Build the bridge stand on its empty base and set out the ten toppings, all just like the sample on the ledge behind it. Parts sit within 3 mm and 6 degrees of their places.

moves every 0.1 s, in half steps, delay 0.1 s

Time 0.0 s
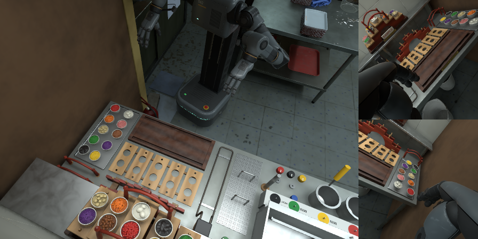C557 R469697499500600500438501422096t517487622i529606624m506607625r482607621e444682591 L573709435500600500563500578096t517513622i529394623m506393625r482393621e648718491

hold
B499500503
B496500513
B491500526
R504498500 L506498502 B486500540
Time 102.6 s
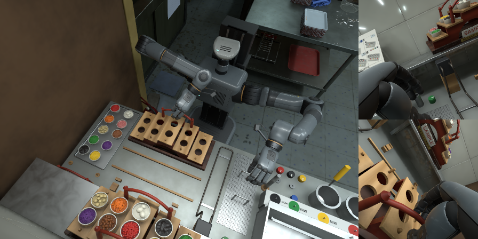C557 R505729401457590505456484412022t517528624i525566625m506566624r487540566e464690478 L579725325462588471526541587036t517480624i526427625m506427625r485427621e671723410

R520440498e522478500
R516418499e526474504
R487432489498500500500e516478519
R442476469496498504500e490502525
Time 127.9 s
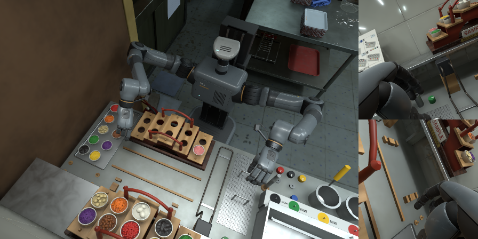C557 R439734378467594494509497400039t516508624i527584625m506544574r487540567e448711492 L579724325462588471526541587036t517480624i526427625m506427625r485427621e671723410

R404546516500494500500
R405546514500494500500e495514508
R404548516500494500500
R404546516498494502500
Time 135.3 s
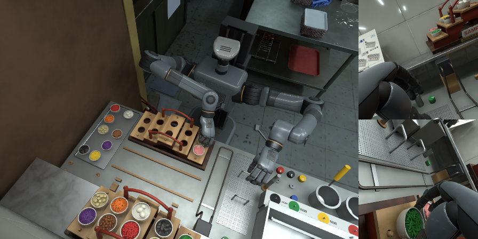C557 R536751377469595490521496402034t517511623i526577625m506545565r487542558e470696457 L579725325462588471526541587036t517480624i526427625m506427625r485427621e671723410

Rt500502500i500498500
Rt500499500i500501500
Rt500499500i500501500
Rt500498500i500502500
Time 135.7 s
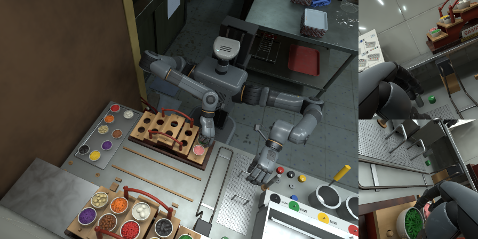C557 R536751377469595490521496402036t517510623i526579625m506545565r487542558e470696457 L579725325462588471526541587036t517480624i526427625m506427625r485427621e671723410

Rt500498500i500502500
Rt500496500i500503500
Rt500498500i500504500m500499502r500499502
Rt500501500m500499505r500499505
Rt500501500m500499507r500498506
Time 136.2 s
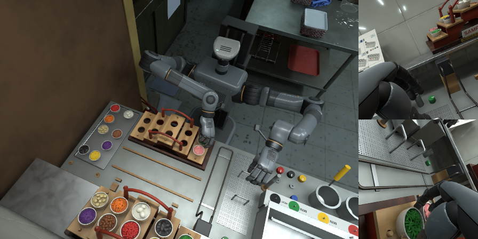C557 R536751377469595490521496402040t517507623i527583625m506544566r487542559e470696457 L579725325462588471526541587036t517480624i526427625m506427625r485427621e671723410

R500496500t500501500m500500506r500499505
R500472500m500500505r500499504
R498442500e509480517
R498416502e512472521
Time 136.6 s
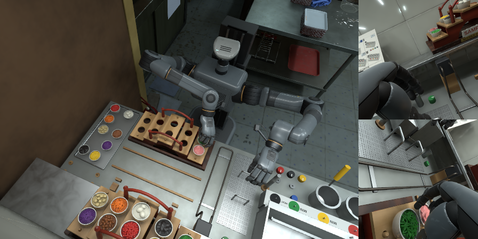C557 R536747377469595490521496402040t517508623i527584625m506543574r487540565e470696457 L579725324462588471526541587036t517480624i526427625m506427625r485427621e671723410

R492402501r500500501e510474523
R462410497500500504500
R432428492498500506500
R410444491497500508500
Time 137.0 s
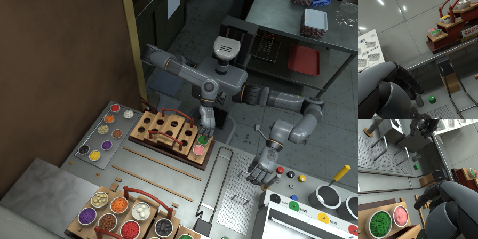C557 R531728376468594490521496402039t517508623i527584625m506543575r487540567e471691463 L579725325462588471526541587036t517480624i526427625m506427625r485427621e671723410

R402456492497500508500
R399466490497502510500
R395478489497502510500e473514536
R393494489497500510500e471516536
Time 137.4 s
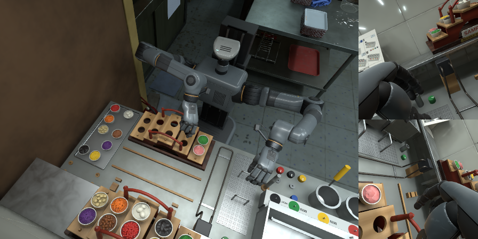C557 R509719374462592488521496402039t517508623i527584625m506543575r487540567e464694470 L579724325462588471526541587036t517480624i526427625m506427625r485427621e671723410

R393504489497500510500e469522534
R393512489497502508500e471526530
R393512489497502508500e473526530
R395514489497500510500e476526526
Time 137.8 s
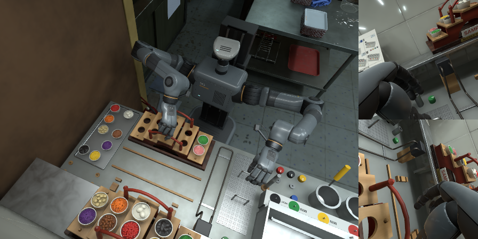C557 R485720372456589486521495402039t517508623i527584625m506543575r487540567e457698478 L579725325462588471526541587036t517480624i526427625m506427625r485427621e671723410

R395518489495500510500e478526524
R395522489495500510500e482524523
R397526489497500510500
R400536490497500508500
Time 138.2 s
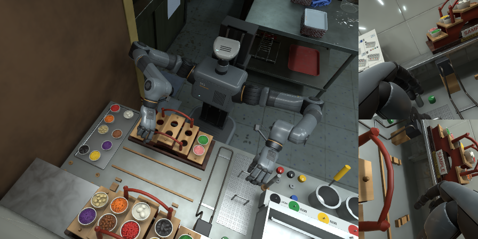C557 R461724369450585484521494402040t517508623i527584625m506543575r487540567e453704483 L579725325462588471526541587036t517480624i526427625m506427625r485427621e671723410

R404548490497500508500
R404552490495502510500
R404552490495502510500
R406552490497500508500e489520507
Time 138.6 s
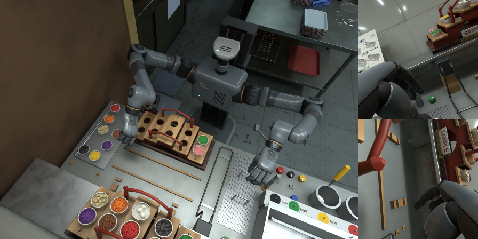C557 R440734367445582483521493402040t517508623i527584625m506543575r487540567e449710486 L579724325462588471526541587036t517480624i526427625m506427625r485427621e671723410

R406554490497500508500
R406554490495500508500
R404554490495500508500
R404552490497500508500
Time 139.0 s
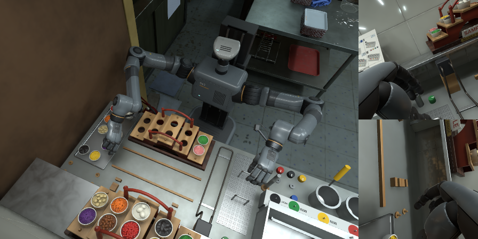C557 R419746365440578481522493403039t517508623i527584625m506543575r487540567e447715487 L579725325462588471526541587036t517480624i526427625m506427625r485427621e672723410

R410552491497500508500
R432552492497500508500
R456550496498500506500
R482530499e498506496
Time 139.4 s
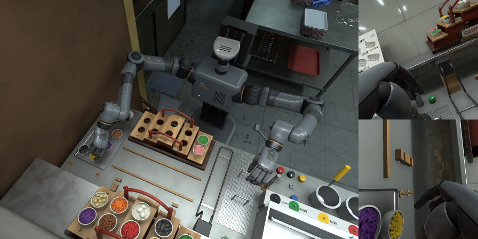C557 R402757363436574480522493403039t517508623i527584625m506543575r487540567e445721484 L579725325462588471526541587036t517480624i526427625m506427625r485427621e672723410

R496508500
hold
hold
R500518500t500502500i500498500
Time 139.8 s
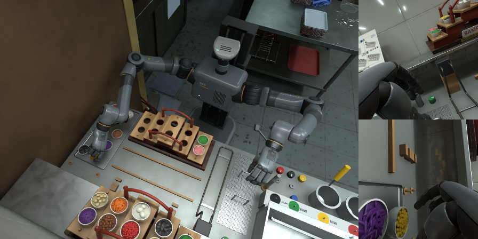C557 R401760363436574479522492403039t517508623i527584625m506543575r487540567e445722483 L579725325462588471526541587036t517480624i526427625m506427625r485427621e672723410

R500536498t500504500i500496500
R500534498t500504500i500496500
R500522500t500504500i500495500
Ri500495500
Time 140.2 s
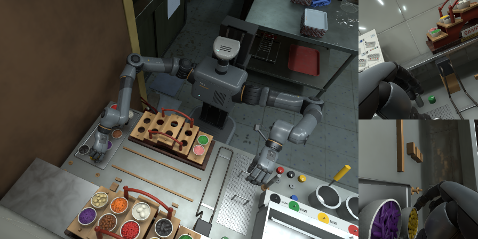C557 R400766362436574480522492403035t517511623i527580625m506543575r487540567e444724483 L579725325462588471526541587036t517480624i526427625m506427625r485427621e672723410

Rt500499500i500499500
R500492500500502500500t501503500i500496499m500500499r500500499
R500482500t501506500i500494499m500500497r500500497
R500462500t500508500i499493499
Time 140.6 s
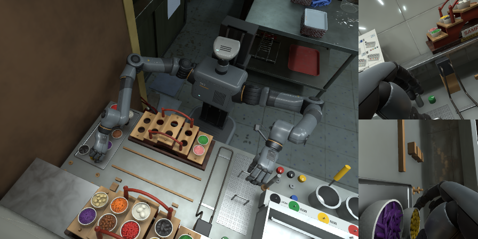C557 R401766362436574480521492403034t517511624i526578625m506543574r487540566e444724483 L579725325462588471526541587036t517480624i526427625m506427625r485427621e672723410

R500452502m500500497r500500497
R500464500m500500497r500500497
R500486500m500500497r500500497
R500498500m500500497r500500497
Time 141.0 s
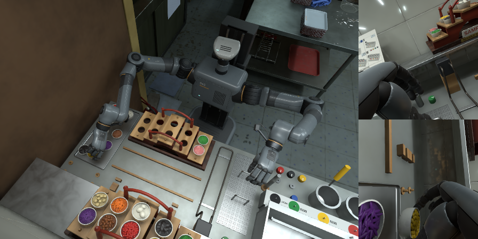C557 R401758363436574480521492403033t516512624i526578625m506544570r487540562e445722483 L579724325462588471526541587036t517480624i526427625m506427625r485427621e672723410

hold
R504496500t502507499m500500497r500501498
R526484502
R550470504
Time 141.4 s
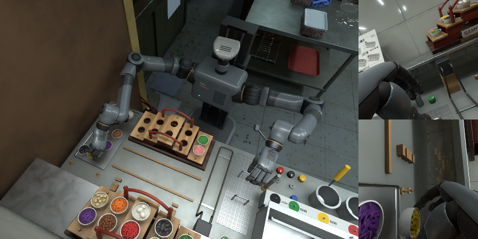C557 R401758363436574480521492403032t516512624i526578625m506544567r487541559e445722483 L579725325462588471526541587036t517480624i526427625m506427625r485427621e672723410

R572456508t501507500m500501499r500501499
R586448509500498500500e506476519
R592444510e509472515
R592446508e509474509
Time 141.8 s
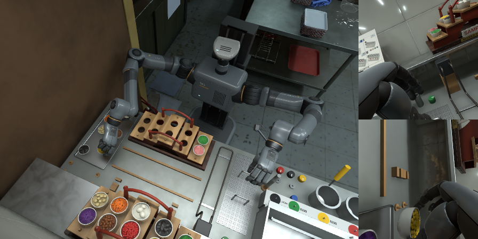C557 R418748364436574479522492403033t517512624i526578625m506544565r487542558e446718487 L579725325462588471526541587036t517480624i526427625m506427625r485427621e671723410

R592446508e510476503
R594444508e510476499
R592444510e510474495
R594444508500498498500
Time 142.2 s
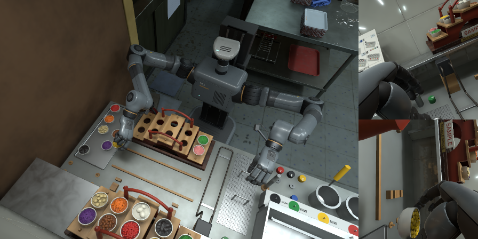C557 R438736366436574479522491403033t517512624i526578625m506545565r487542558e448713488 L579724325462588471526541587036t517480624i526427625m506427625r485427621e671723410

R592444508
R592446508
R594446508
R596448510502498500500e524466478
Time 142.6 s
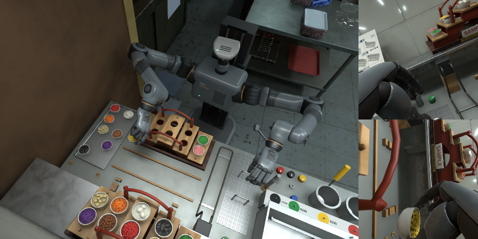C557 R458724368436574478523491403033t517512624i526578625m506545565r487542558e450707485 L579725325462588471526541587036t517480624i526427625m506427625r485427621e672723410

R596452510e528462476
R600458508
R602466508
R604474509500498500500
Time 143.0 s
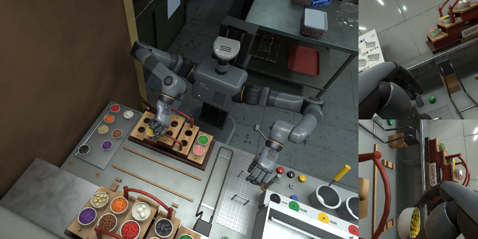C557 R480714369437574478524492403033t517512624i526578625m506545565r487542558e456700479 L579724325462588471526541587036t517480624i526427625m506427625r485427621e671723410

R603484511
R605496511e539470465
R604512509e541472465
R594534508e533482465
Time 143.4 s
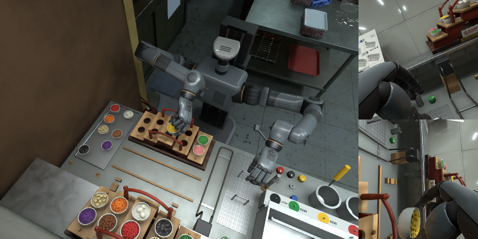C557 R502711372437574477525492403033t517512624i526578625m506545565r487542558e463694472 L579725325462588471526541587036t517480624i526427625m506427625r485427621e671723410

R558566505500498500500e512502473
R522590502e494516481
R502590500e487522487
R500570502
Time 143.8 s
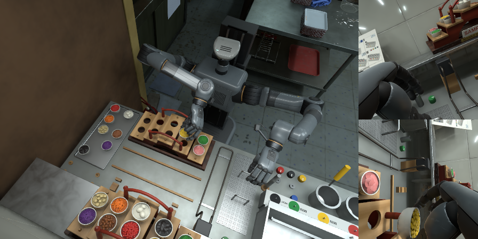C557 R513729372437574477525492404033t517512624i526578625m506545565r487542558e466694465 L579725325462588471526541587036t517480624i526427625m506427625r485427621e671723410

R502538502
R500512500
hold
Rt500507500
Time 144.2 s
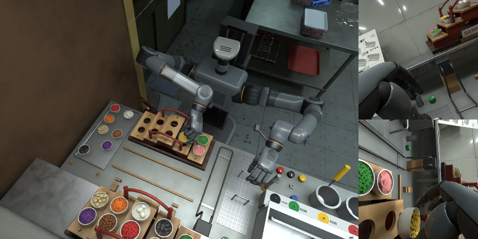C557 R513734373437574477526492404033t517512624i526578625m506545565r487542558e465696464 L579724325462588471526541587036t517480624i526427625m506427625r485427621e671723410

R500502500
R498514498
R497526494
R497530494500500498500
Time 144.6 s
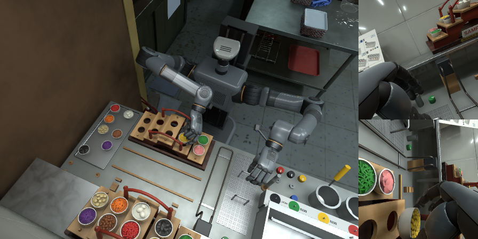C557 R513736372437574477526492404033t516512624i526578625m506545565r487542558e465696463 L579724325462588471526541587036t517480624i526427625m506427625r485427621e671723410

R498528496
R498520498
R500514500
hold
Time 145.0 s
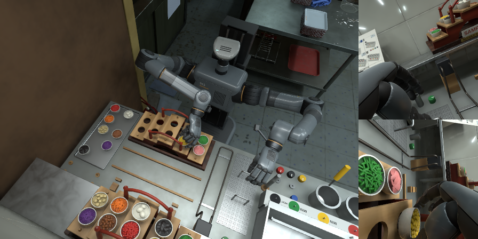C557 R512741371437574477525491404033t516512624i526578625m506545565r487542558e464699462 L579725325462588471526541587036t517480624i526427625m506427625r485427621e671723410

R500502500
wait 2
Rt501505500i500495500
Rt500502500i500498500
Rt500499500i500501500
Rt500499500i500501500
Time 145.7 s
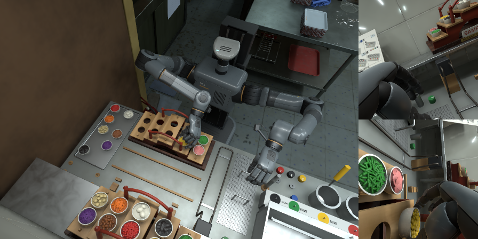C557 R513742371437574477525491404034t516512624i526579625m506545565r487542558e464699462 L579725325462588471526541587036t517480624i526427625m506427625r485427621e671723410

Rt500498500i500502500
Rt500497500i500502500
Rt500497500i500503500
Rt500499500i500503500m500499503r500499503
R500496500m500500506r500499505
R500470500t501500500m500500506r500499506
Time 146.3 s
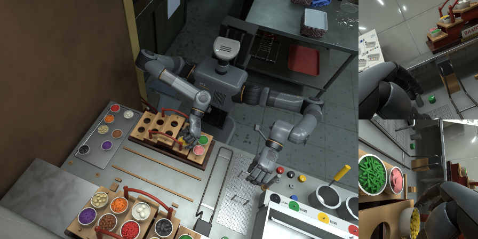C557 R513742371437574477525491404039t516508624i527583625m506544566r487542559e464699462 L579725325462588471526541587036t517480624i526427625m506427625r485427621e671723410

R500440500m500500506r500499505e511476513
R500416502e515470517
R494404502500502500500m500500503r500500502e514474519
R464416501500508496500e500486526
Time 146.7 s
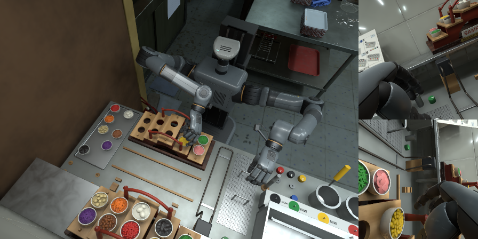C557 R513730371437574477526491404039t517508624i527583625m506544573r487540565e466695464 L579724325462588471526541587036t517480624i526427625m506427625r485427621e671723410

R430436498499512492500r500500501e483498533
R404466498499516488500e469512538
R392492499499518486500e465522537
R388504499499518486500e467526537
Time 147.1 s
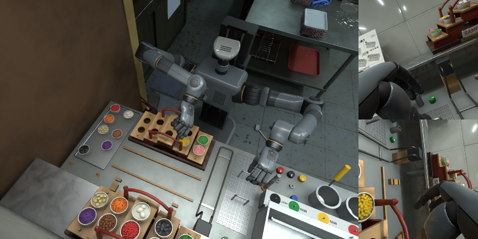C557 R499717371440578482517490402039t517508624i527583625m506544575r487540567e463694471 L579724325462588471526541587036t517480624i526427625m506427625r485427621e671723410

R386508499499518486500e469524536
R388512499499518486500
R388518499501518486500
R390524499501518488500
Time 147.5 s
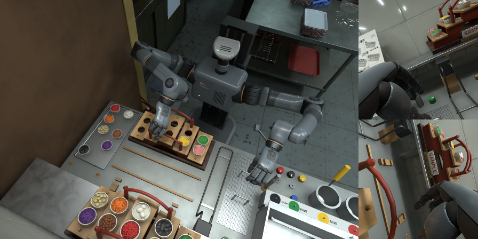C557 R472719371448585490500489401039t517508624i527583625m506544575r487540567e455701479 L579724325462588471526541587036t517480624i526427625m506427625r485427621e672723410

R394530499499518488500
R394536499499518488500e484522519
R396542499499518488500e487520515
R398544500499518488500e487522509
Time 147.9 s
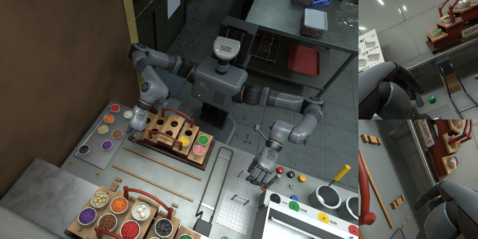C557 R451725371455589496488490401039t517508624i527583625m506544575r487540567e452705482 L579725325462588471526541587036t517480624i526427625m506427625r485427621e672723410

R398548500499518488500e488522505
R398546500499518488500
R396546499499516488500
R398546500499516488500
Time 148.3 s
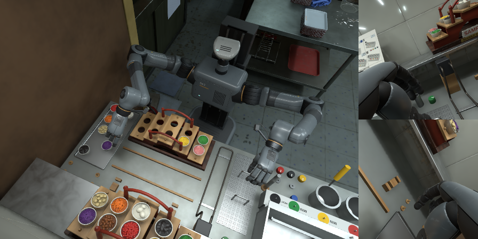C557 R429736371464593502473491404039t517508624i527583625m506544575r487540567e449710483 L579724325462588470526541587036t517480624i526427625m506427625r485427621e672723410

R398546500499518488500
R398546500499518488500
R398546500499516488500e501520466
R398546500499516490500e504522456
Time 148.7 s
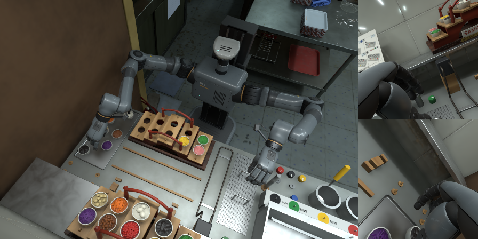C557 R407746371474596506460495408039t517508624i527583625m506544575r487540567e448715478 L579725325462588470526541587036t517480624i526427625m506427625r485427621e672723410

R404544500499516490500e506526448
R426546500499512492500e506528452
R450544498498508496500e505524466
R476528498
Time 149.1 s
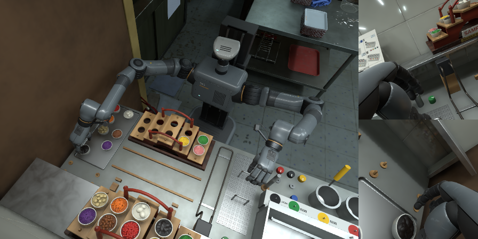C557 R387757372483598508450498413039t517508624i527583625m506544575r487540567e449721468 L579725325462588470526541587036t517480624i526427625m506427625r485427621e671723410

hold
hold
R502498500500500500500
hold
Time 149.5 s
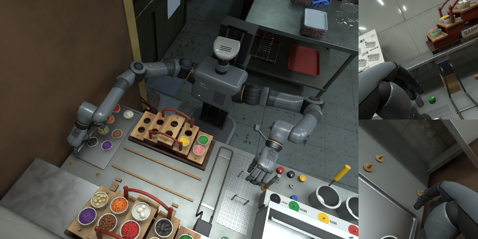C557 R384760371483598508449498414039t517508624i527583625m506544575r487540567e449723466 L579724325462588471526541587036t517480624i526427625m506427625r485427621e671723410

R502498502
R509492513500494500500
R518488526500486500500
R527488536500480500500
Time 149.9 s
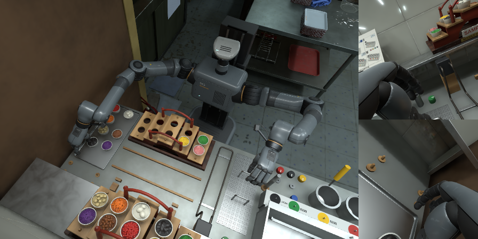C557 R385759373483598508452499413039t517508624i527583625m506544575r487540567e449722468 L579725324462588471526541587036t517480624i526427625m506427625r485427621e672723410

R533492543500478500500
R529504539500480498500
R522516528500484498500
R511514513
